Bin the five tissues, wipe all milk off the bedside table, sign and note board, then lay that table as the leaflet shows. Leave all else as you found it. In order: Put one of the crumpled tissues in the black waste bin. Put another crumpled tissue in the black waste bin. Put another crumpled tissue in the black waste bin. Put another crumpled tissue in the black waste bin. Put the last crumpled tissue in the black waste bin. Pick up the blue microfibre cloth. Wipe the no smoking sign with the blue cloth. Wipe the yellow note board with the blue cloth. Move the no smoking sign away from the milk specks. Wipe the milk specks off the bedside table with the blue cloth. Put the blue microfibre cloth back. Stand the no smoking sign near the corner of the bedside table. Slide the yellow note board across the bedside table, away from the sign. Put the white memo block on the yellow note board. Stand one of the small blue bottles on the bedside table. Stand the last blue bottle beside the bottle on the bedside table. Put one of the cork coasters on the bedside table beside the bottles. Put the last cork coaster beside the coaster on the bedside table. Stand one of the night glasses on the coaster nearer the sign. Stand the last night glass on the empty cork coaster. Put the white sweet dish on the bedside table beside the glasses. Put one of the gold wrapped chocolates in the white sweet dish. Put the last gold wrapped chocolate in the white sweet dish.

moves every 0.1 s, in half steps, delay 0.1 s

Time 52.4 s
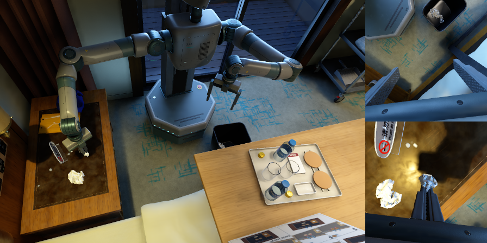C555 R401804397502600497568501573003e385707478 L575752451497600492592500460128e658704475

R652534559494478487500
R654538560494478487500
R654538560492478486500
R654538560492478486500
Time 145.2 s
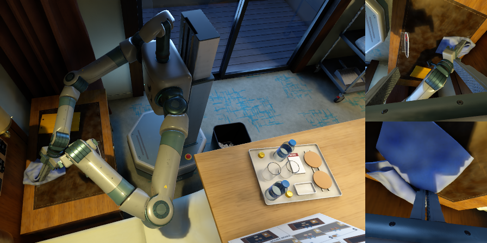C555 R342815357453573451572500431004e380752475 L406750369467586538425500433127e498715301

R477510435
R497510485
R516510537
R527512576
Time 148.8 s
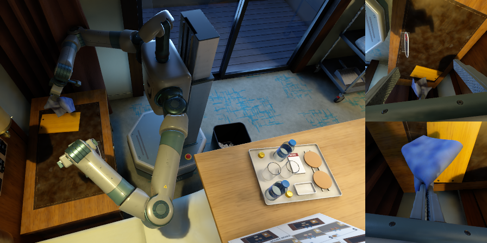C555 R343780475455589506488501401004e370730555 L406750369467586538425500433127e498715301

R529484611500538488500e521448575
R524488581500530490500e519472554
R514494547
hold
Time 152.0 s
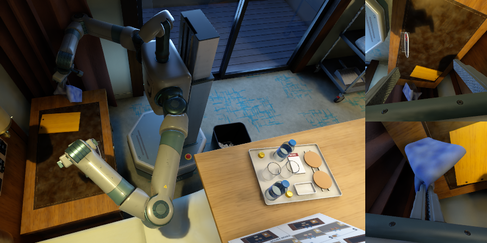C555 R348778492462592514469502405004e374723567 L406750369467586538425500433127e498715301

hold
hold
hold
hold
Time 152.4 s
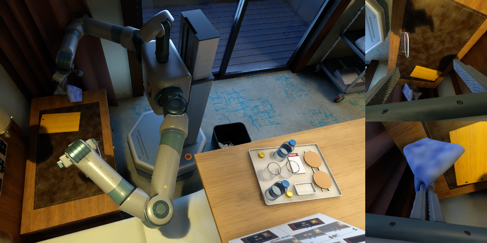C555 R348778492462592514469502405004e374723567 L406750369467586538425500433127e498715301

hold
hold
hold
hold
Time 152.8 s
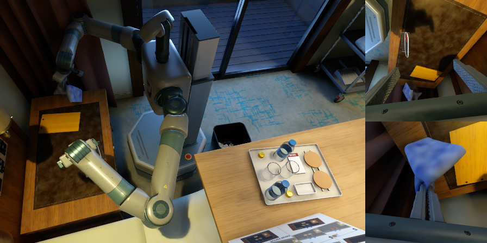C555 R348778492462592514469502405004e374723567 L406750369467586538425500433127e498715301

hold
hold
hold
R498520502
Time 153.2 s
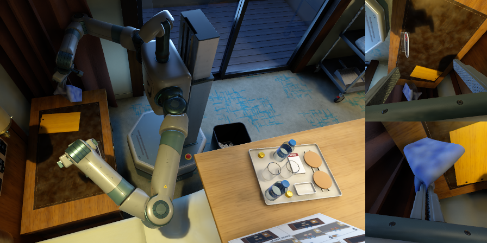C555 R348778492462592514469502405004e374723567 L406750369467586538425500433127e498715301

R495542503500502502500
R493572505
R491588506
R491594506498500502500
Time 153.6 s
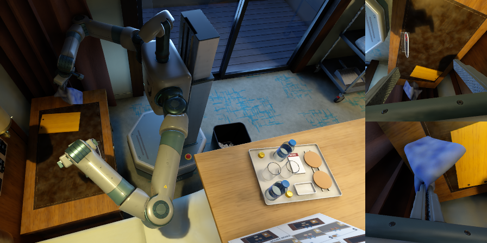C555 R346788492462591514468501405004e375728567 L406750369467586538425500433127e498715301

R489590506
R491584506
R491578506e508532501
R491568505
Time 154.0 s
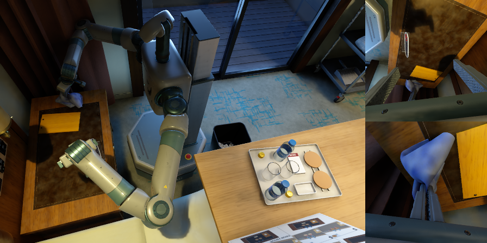C555 R345802493462591514468501405004e377734568 L406750369467586538425500433127e498715301

R493554503500500500540
R497534504500500500540
R500516502498500500540
R502504502498500500540
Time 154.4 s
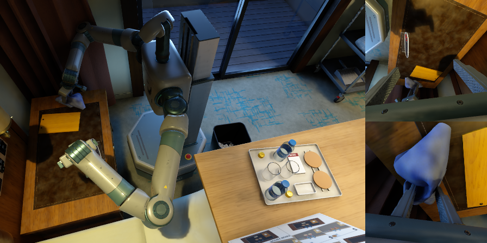C555 R343811493461591514468501405064e378738568 L406751369467586538425500433127e498715301

R500500502500500500536
R500500502500500500500
hold
hold
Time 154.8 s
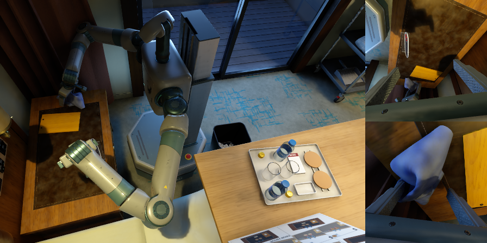C555 R343811493461591514468501405100e378739568 L406751369467586538425500433127e498715301

hold
R502472502
R502442502
R502404500
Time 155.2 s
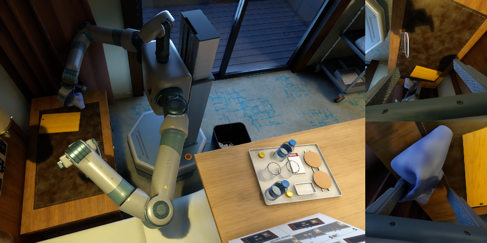C555 R344807494462591513468500405100e378737569 L406751369467586538425500433127e498715301

R505384497500496500496e488444500
R518382477500482498500e485440495
R535398453499466494492
R551436430500448490500
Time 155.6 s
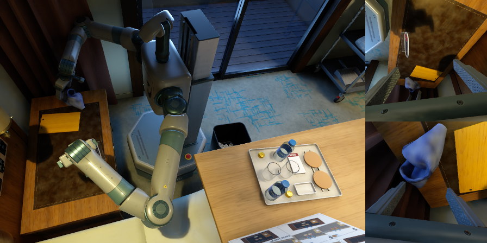C555 R346789490462592509477500403092e375728568 L406750369467586538425500433127e498715301

R562474415500438488496
R567498408502432488500
R572510405502430488495
R573510407502430488500e479502446
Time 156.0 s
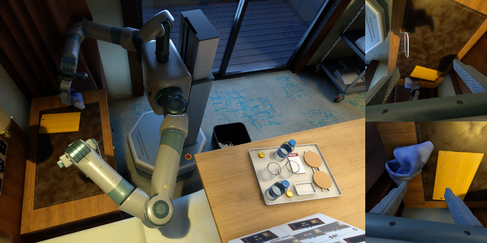C555 R356786475467594496515502401083e372727561 L406750369467586538425500433127e498715301

R573512407502430488496
R573510409504432489500
R573510409506430489497
R573510411508430489500
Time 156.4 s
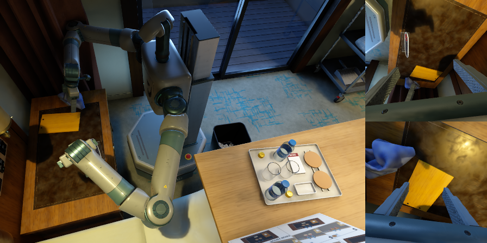C555 R368788458477597487554502416077e368728550 L406750369467586538425500433127e498714301

R573510411508430491500
R573510411508432491500
R572510413510432492500e486500396
R572510415511430494500e489496390
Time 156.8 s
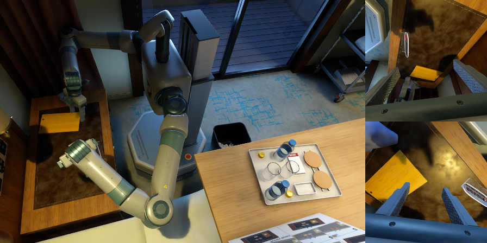C555 R380790442489598485583501445077e364728534 L406751369467586538425500433127e498714301

R572510415511430494500e494494385
R572510415511430496500
R570510417511430498500
R570510417512430500500
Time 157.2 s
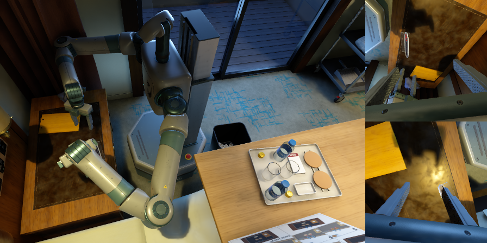C555 R392792427497599490599501484077e363727513 L406750369467586538425500433127e498714301

R569510419512432500500
R567510420512434500500
R562508424510436502500
R550506438508446501500
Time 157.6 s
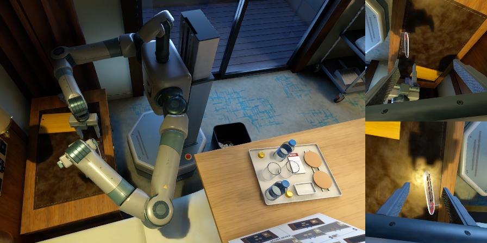C555 R402794414500600496598501520077e365727497 L406751369467586538425500433127e498714301

R539504454506460501500
R523502474504476501500
hold
hold
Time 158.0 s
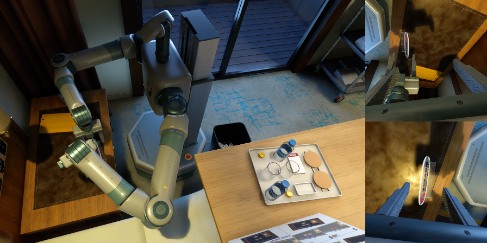C555 R408795406500600500591500542077e369726482 L406751369467586538425500433127e498714301

hold
hold
hold
R502520500498500500497
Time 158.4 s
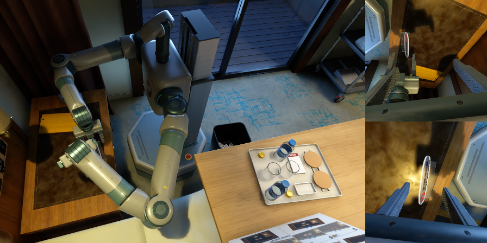C555 R408795406500600500591500542077e369726482 L406750369467586538425500433127e498714301

R502542500498500500493
R502568500
R502580500
R504580501
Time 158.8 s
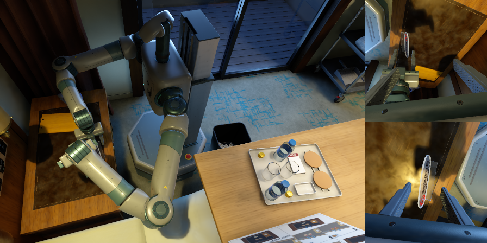C555 R408805406500600500591500542070e370733482 L406751369467586538425500433127e498715301

R504570501e508538501
R502558502
R502546502
R500530502
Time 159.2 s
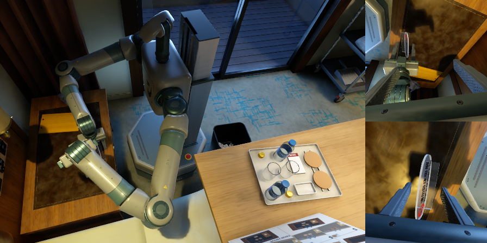C555 R408816406500600500591500542070e372739482 L406751369467586538425500433127e498715301

hold
hold
R502498502500498500464
hold
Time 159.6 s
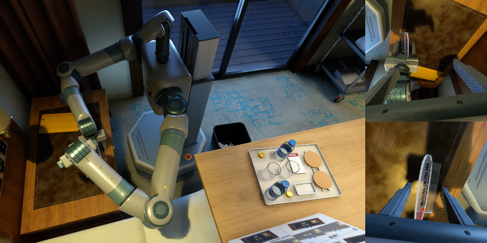C555 R408818406500600499591500542062e372740482 L406750369467586538425500433127e498715301

hold
hold
hold
R500498500500500500492
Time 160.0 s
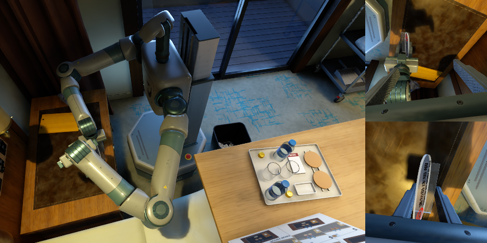C555 R408818406500600500590500543041e372740482 L406751369467586538425500433127e498715301

hold
hold
hold
hold
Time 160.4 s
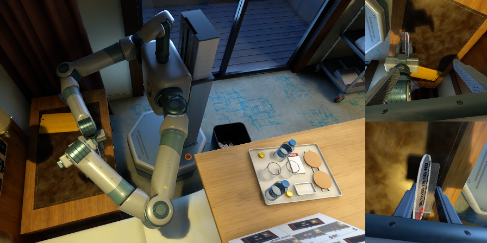C555 R408818406500600500590500543041e372740482 L406751369467586538425500433127e498715301

R502474502
R500448502
R493418507498502502500
R478406512 L499500506500500500495
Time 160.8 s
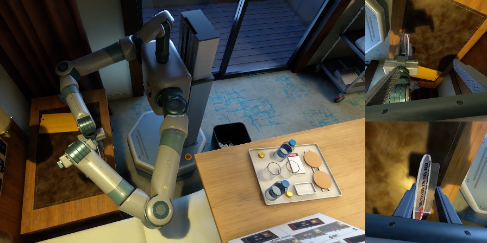C555 R408811406500600499590501543041e371736483 L406751369467586538425500433127e498715301

R443420533499504504500 L488508520500498500500
R406446548499506504500 L477520541500494502491
R379474566499508506500 L458536566500490502500
R366486570497508508500 L444548586502486502488
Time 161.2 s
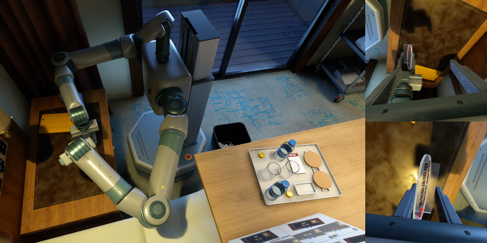C555 R395801413498600499592503540041e366728494 L402754374465586537427500431113e492716302

R361492573497508508500e475478609 L434558600503484505500
R361494573497508508500 L430562607503482505489
R361496573497508508500 L427564613503482505500
R361496573496508509500 L427564615503482505490
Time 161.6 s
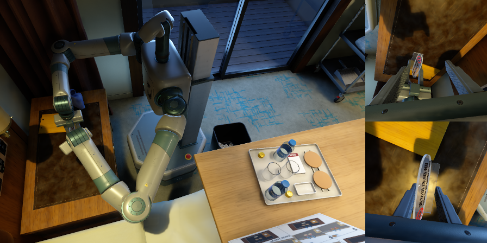C555 R371800426494600497593507536041e363725512 L391764392460585535435500424090e474723308

R361496575496508509500 L425564615503482507500e379550562
R361496575496510509500 L425564615503482507500
R361496575498510510500 L425564615503482507500
R361496573498510510500 L425566615503482507500
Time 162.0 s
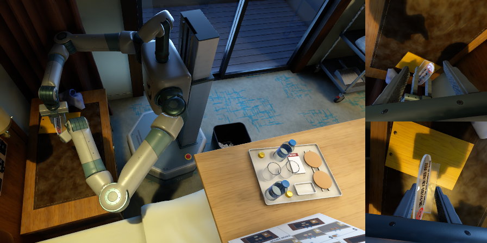C555 R350800438489599496594512531041e363724524 L380774410455583532442500419080e458729316

R370494568499508508500e502492545 L425566613503482507500
R383494563499506508500e503494539 L426564611503482507500
R406494548499506508500e502490525 L428564611503482507500
R431496536e501496514 L428564609501482506500
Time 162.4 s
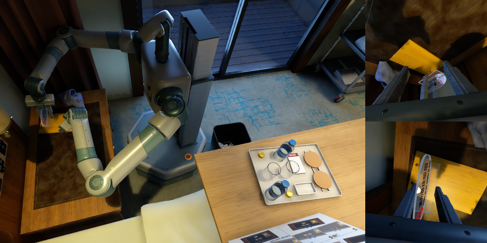C555 R327799451485599495595516526041e364722534 L366787432449581528452500412080e437743338

R462496520 L431560604501484504500
R484496509 L437556592501484504500
L451542571501488504500
L465532551501490504500
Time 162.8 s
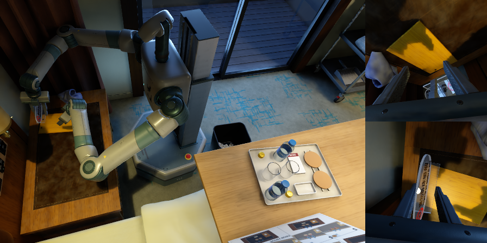C555 R322799454483598495595518525041e364722536 L355797450445580524460500408080e427752356

L479516527
hold
hold
hold
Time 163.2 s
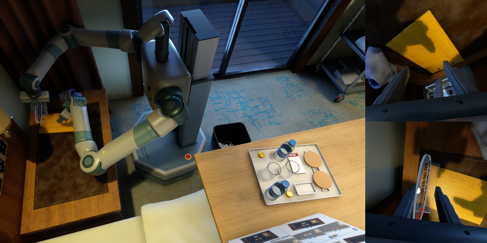C555 R322799454483598495595518525041e364722536 L352800453443579523462500407080e426754361

hold
L502498498
L503498496
R503496496 L503498494
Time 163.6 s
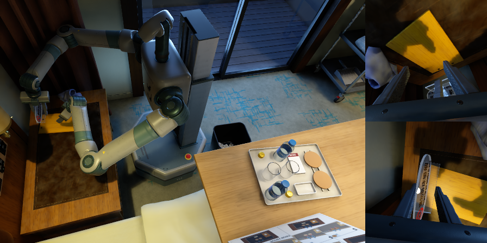C555 R322799454483598495595518525041e364722536 L352800453443579523462500407080e426754361

L503498494
hold
hold
R502498500
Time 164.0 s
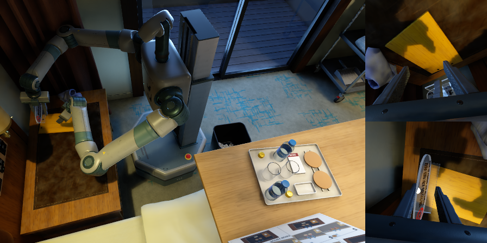C555 R322799453483598495595518525041e364722535 L353800452443579523462500407080e426754360

hold
hold
hold
L504518503
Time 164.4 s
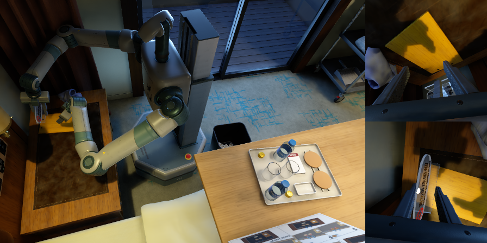C555 R322799453483598495595518525041e364722535 L353800452443579523462500407080e426754360

L505540505e507520505
L505558507e511530508
L505560507e512534510
L505556505e513532508
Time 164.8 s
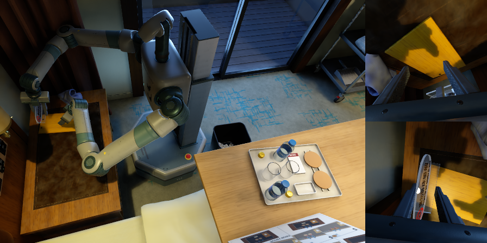C555 R322799453483598495595518525041e364722535 L353808453443579523462500407080e428759361

L504544503
L502528500
hold
hold
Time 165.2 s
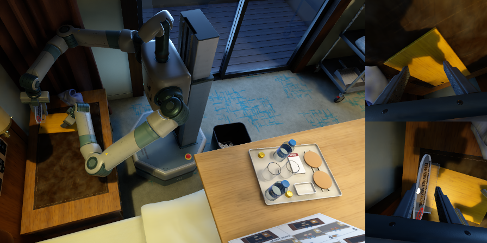C555 R322799453483598495595518525041e364722535 L353814454443579523462500407080e429762362

hold
hold
hold
L502502498
